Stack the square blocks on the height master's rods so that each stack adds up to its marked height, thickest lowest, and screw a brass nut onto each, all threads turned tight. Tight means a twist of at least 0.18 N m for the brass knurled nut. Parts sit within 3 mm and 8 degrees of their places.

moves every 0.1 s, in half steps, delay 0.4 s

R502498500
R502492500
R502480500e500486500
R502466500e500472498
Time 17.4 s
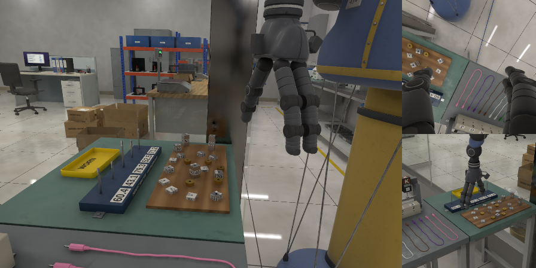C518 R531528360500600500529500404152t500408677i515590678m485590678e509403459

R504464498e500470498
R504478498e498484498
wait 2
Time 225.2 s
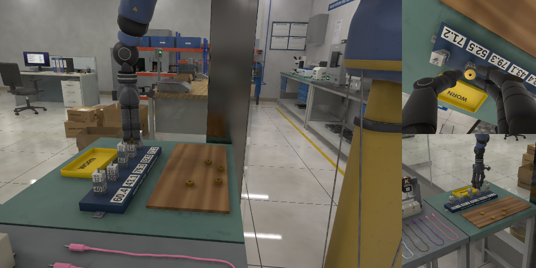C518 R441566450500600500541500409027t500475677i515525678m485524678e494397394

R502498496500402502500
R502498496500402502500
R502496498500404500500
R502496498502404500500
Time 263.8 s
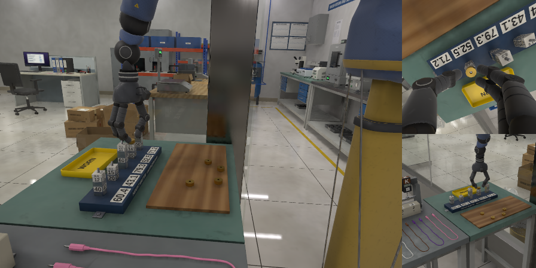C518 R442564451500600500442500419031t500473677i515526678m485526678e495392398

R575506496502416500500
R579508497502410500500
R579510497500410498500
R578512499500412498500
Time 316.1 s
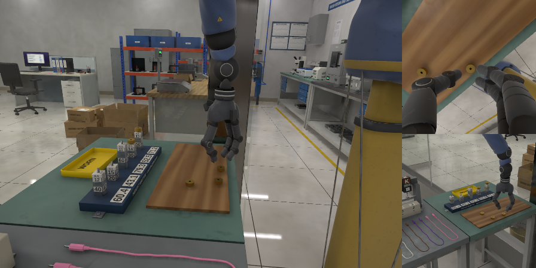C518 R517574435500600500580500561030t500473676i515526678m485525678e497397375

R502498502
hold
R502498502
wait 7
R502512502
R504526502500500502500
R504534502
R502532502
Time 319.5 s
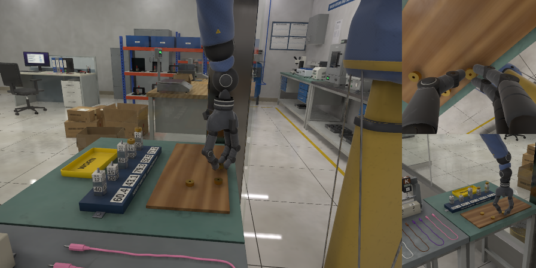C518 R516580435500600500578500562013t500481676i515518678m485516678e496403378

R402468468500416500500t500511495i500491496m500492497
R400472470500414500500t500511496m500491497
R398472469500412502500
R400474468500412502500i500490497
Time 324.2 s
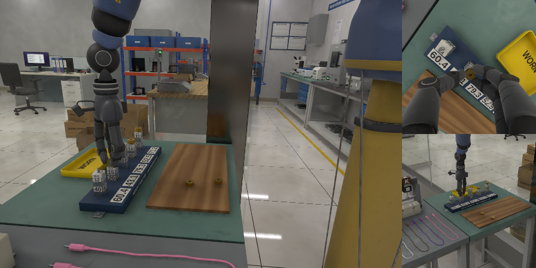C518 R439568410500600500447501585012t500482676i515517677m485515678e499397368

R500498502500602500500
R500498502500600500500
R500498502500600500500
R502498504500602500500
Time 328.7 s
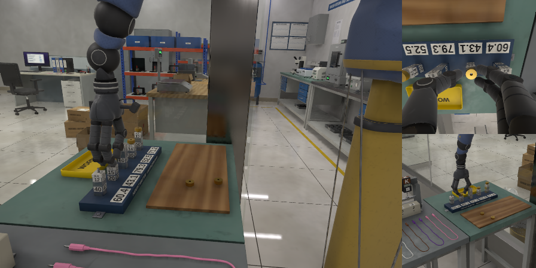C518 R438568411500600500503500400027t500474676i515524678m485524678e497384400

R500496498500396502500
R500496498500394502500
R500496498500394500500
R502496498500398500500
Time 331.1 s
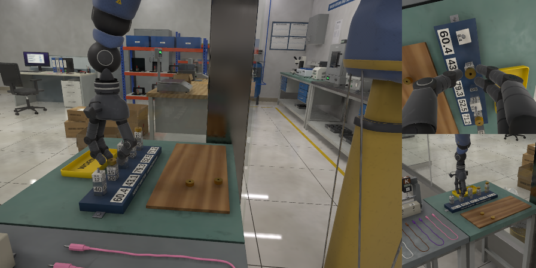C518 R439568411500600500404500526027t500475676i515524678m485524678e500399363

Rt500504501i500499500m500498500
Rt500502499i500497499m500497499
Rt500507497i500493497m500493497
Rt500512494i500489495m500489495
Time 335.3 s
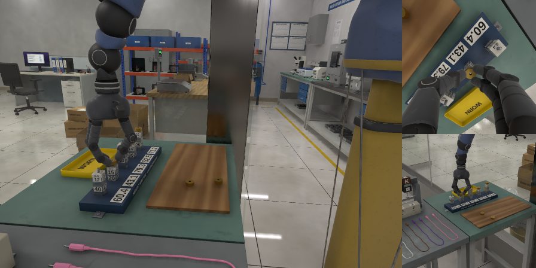C518 R439568411500600500418499443011t500483675i515517678m485515678e498383411

Rt500498500i500502500m500502500
R502498504t500497500i500502500m500502500
Rt500496500i500503500m500503500
Rt500495500i500504499m500507499
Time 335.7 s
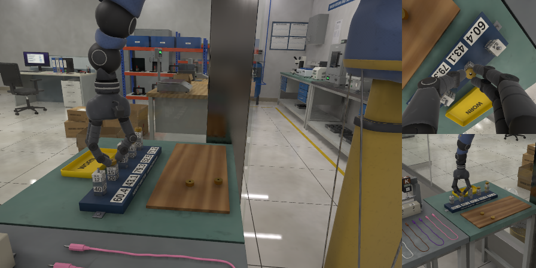C518 R439568411500600500418500443012t500483676i515518678m485515678e498383411

Ri500504499
Rt500497501m500504500
hold
R502496500500498500500i500499500
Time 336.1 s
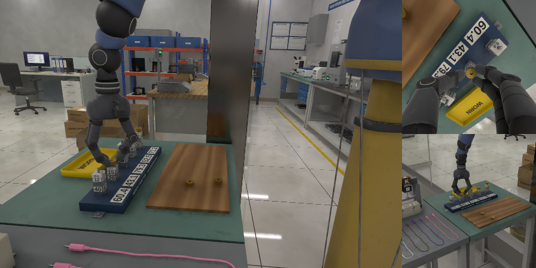C518 R439568411500600500418500443018t500479676i515522678m485519679e497383411

R502496500500478500500
R502496500500450500500
R502498500500422500500
R500498502500404500500
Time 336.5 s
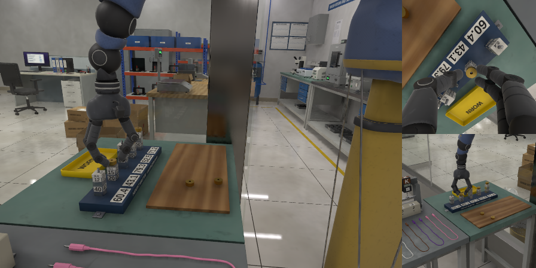C518 R439568412500600500418500443027t500475677i515525678m485524678e497383411

R498496502500396500500e494524449
R498496500500396502500
R500498500500396502500
R500498498500394500500
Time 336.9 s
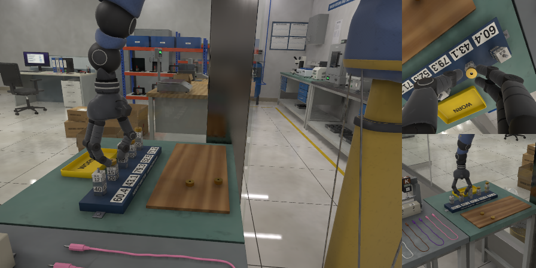C518 R439568412500600500442500418027t500475677i515524678m485524678e497383407

R498496498500394500500
R498496498500394502500
R500496498500394502500
R502498498500394500500
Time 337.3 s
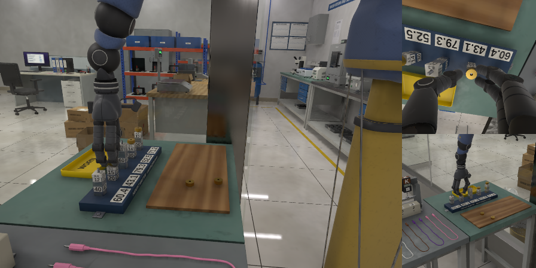C518 R438568412500600500516500401027t500475677i515524678m485524678e497384397

R500498498500396500500
R502498498500398502500
R502496498500398502500
R504496498500398500500
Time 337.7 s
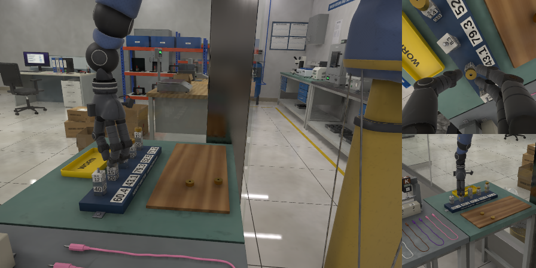C518 R438568411500600500582500443027t500475677i515524678m485524678e497387389

R504498498500400500500
R504498500500400500500
R504498500500400500500
R506496501500398502500
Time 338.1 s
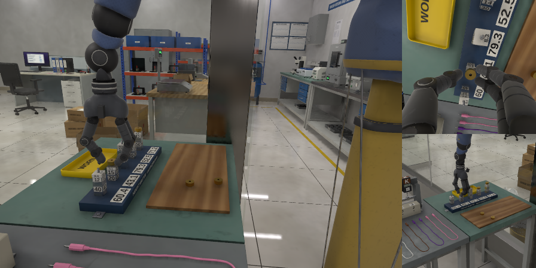C518 R437568411500600500599500517027t500475677i515524678m485524678e498389383

R506496501500400502500
R504496500500400500500
R504498502500398500500e498534478
R506498502500398500500
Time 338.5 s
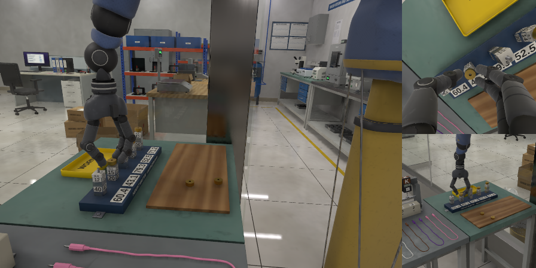C518 R438568410500600500553500585027t500475677i515524678m485524678e499392375

R506498504500400500500
R504496502500400500500
R504496502500398500500
R504496504500402500500
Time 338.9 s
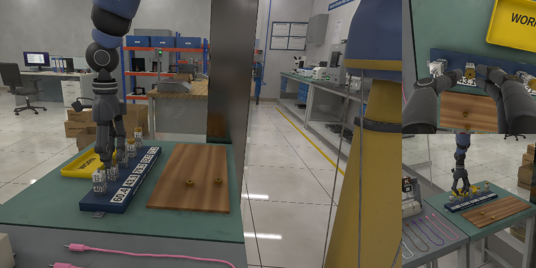C518 R438568410500600500489500599027t500475677i515524678m485524678e499394371

R504498504500412500500
R504498504500428500500t500504500i500498501m500496500
R504498502498458500500t500506500i500496501m500494500
hold
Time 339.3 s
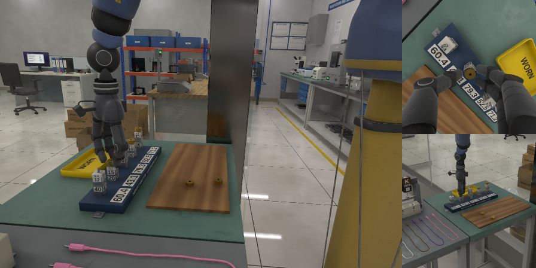C518 R439568411500600500424500565027t500475677i515524678m485524678e500398365

R502496502500498500500t500506500i500494500m500494500
R502496502t500505500i500494500m500494500
Rt500501500i500494500m500494500
Rt500505498i500496498m500496498
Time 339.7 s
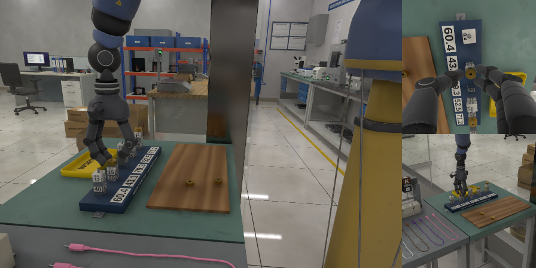C518 R439568411500600500402500518022t500478677i515523678m485522678e500401362

Rt500510495i500492496m500493496
R504498502500502500500t500516493i500489495m500490495
R502496502500524500500t500514494
R502496502500552500500
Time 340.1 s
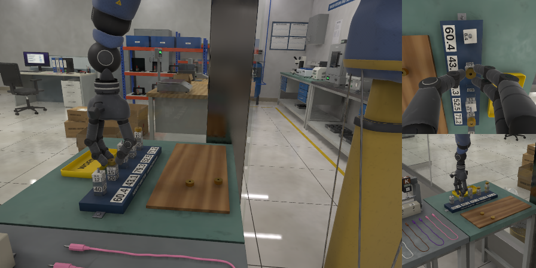C518 R439568411500600500402500517014t500481677i515518679m485517679e500401362

R500496500500578500500
R500496500500594500500
R500496502498600500500
R500496502500600500500e492500527
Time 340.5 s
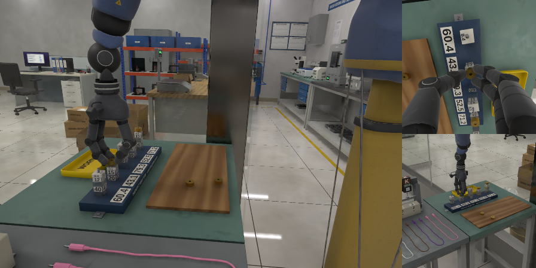C518 R439568411500600500404500530012t500483676i515518678m485516678e500400363

R498496502500600500500
R498496502500602502500
R498496504500602502500
R498496504500600500500
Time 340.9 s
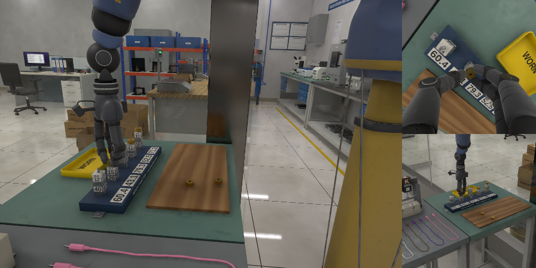C518 R439568410501600499445501584011t500483676i515517678m485516678e499397368

R498496504500600500500
R498496506500602500500
R499496506500602500500
R499496506500600500500
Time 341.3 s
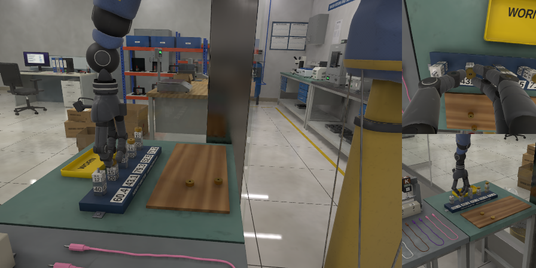C518 R438568410500600499518501598011t500483676i515517678m485515678e499394372

R499496506500600500500
R501496506500602500500e492510525
R501496508500602500500
R501496508500602498500
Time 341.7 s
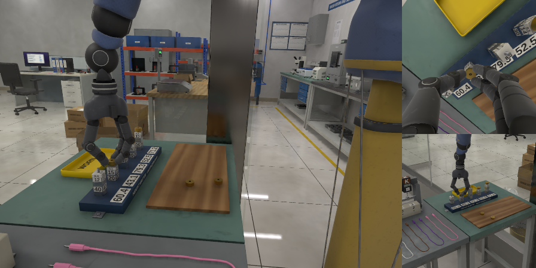C518 R438568410500600499581500559011t500483676i515517678m485516678e498391378

R503496508500604498500
R503496508500606500500
R505496508500606500500
R505496506500606500500
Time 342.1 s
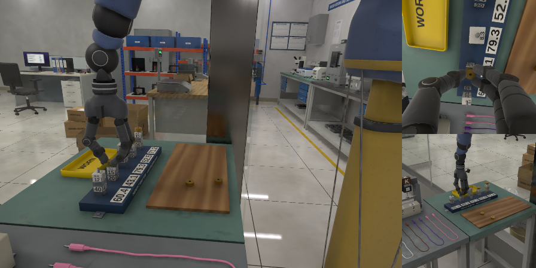C518 R438568411500600499599500488011t500483676i515517678m485516678e498389384

R505496506500606498500
R505496506500606498500
R505496506500606500500
R506494504500606500500
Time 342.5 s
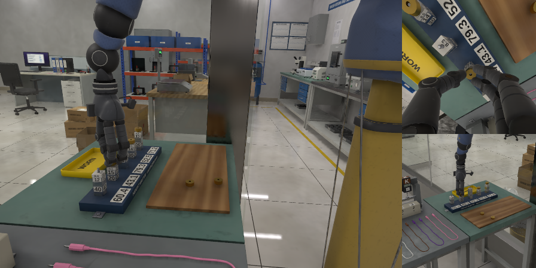C518 R438568411500600499561499421011t500483676i515517678m485516678e497386391

R506494504500606498500
R506496502500602498500e495512532
R504496502502590500500
R504494502502570500500
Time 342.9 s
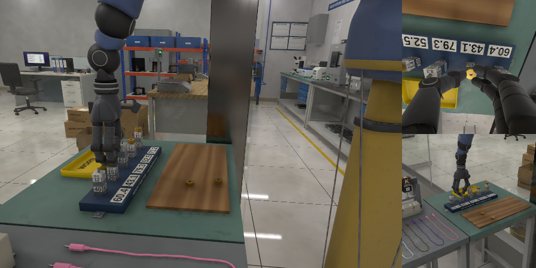C518 R438568412500600499486499401011t500484676i515518678m485517678e497384400

R502494504500540500500
R502496504500514500500
hold
hold
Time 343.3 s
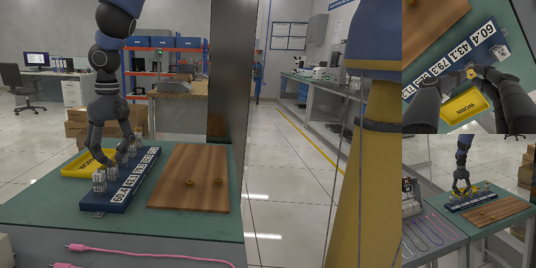C518 R439568411500600500422500437011t500484676i515519678m485517678e497383409

Rt500506498i500494498m500495498
Rt500499500i500499500m500499500
Rt500498500i500501500m500501500
Rt500497500i500503500m500503500
Rt500497500i500504500m500504500
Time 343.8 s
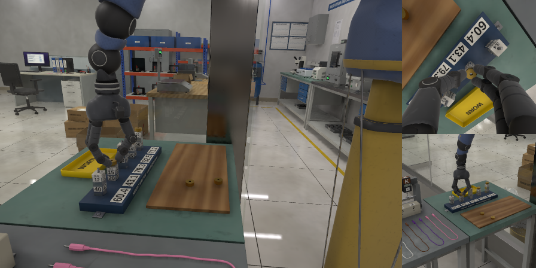C518 R439568411500600500418500443011t500484676i515519678m485517678e497383410

Rt500494500i500505500m500506500
Ri500504499
Rt500496500m500503500
R502496500i500501499
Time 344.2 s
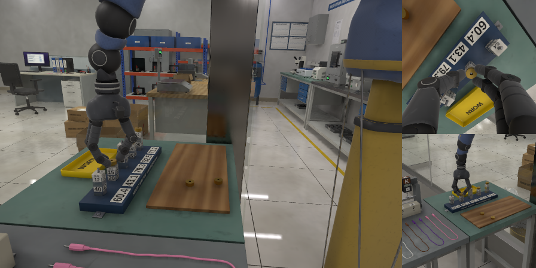C518 R439568411500600500418500443017t500481676i515522679m485519678e497383410

Ri500498500
R502496500500486500500
R502496500500458500500
R500496502500430500500
R500496500500410502500
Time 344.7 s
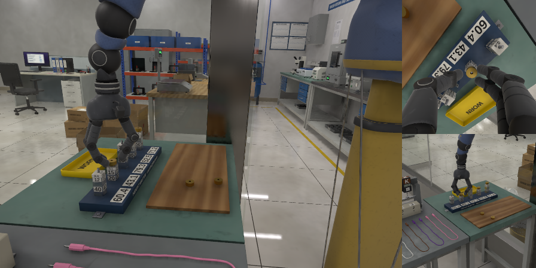C518 R439568412500600500418500442027t500475676i515526678m485524678e497383410

R500496500500400502500
R500498500500394500500
R498498500500394500500
R498498498500394500500
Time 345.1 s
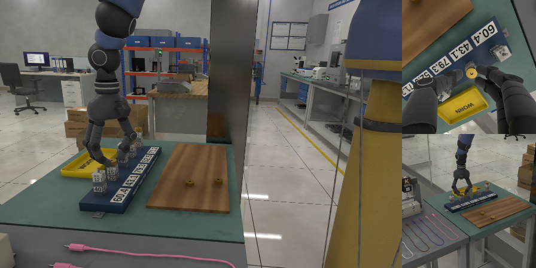C518 R439568412500600500445500416027t500475676i515525678m485524678e497383404

R498496500500394502500
R500496500500394502500
R500496498500396500500
R500498498500394500500
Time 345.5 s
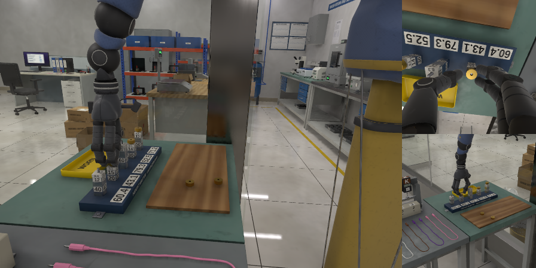C518 R438568412500600500511500401027t500475676i515524678m485524678e497385398

R500498496500394502500
R502498498500396502500
R502496498500398500500
R504496498500400500500e499528468
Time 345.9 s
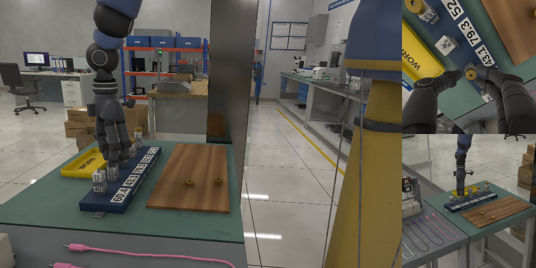C518 R438568412500600500578500438027t500475676i515524678m485524678e497386390

R504498498500400500500
R504498500500400500500
R504498500500400502500
R504496500500398502500
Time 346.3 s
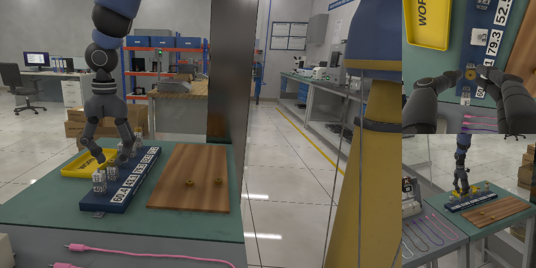C518 R437568411500600500599500511027t500475676i515524678m485524678e498389383

R506496501500398500500
R506496501500400500500
R506498502500400500500
R504498502500400500500
